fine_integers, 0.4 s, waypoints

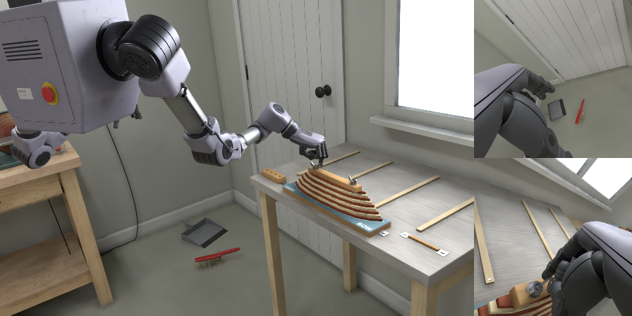R 592 -355 132, 5 -16 -99, 24 -96 17, 0, tips 21 44 80, 21 52 126, 5 43 75, -11 40 66, -27 38 60. L 462 354 295, 1 0 -100, -100 1 -1, 96, tips 15 12 123, 26 -105 124, 5 -106 125, -16 -106 122, -39 -100 104. Base. Camera -576 -797 661, 78 51 -36, 50 -86 -13
59206,-35516,13181,29517,3636,434,0,2077,4408,8019,2082,5203,12611,500,4340,7458,-1127,3973,6599,-2707,3773,5959,46208,35447,29509,-21991,22301,-78,9600,1502,1218,12302,2592,-10545,12443,500,-10621,12530,-1611,-10631,12169,-3933,-10019,10374,0,0,0

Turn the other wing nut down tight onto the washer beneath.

58015,-35761,12887,29521,3629,171,0,2087,4399,8082,1985,4343,12325,500,4342,7500,-1116,3973,6659,-2703,3786,5947,45888,35420,29334,-22006,22315,-58,9600,1500,1199,12308,2592,-10544,12443,500,-10621,12530,-1612,-10634,12168,-3968,-10107,10320,2,4,2
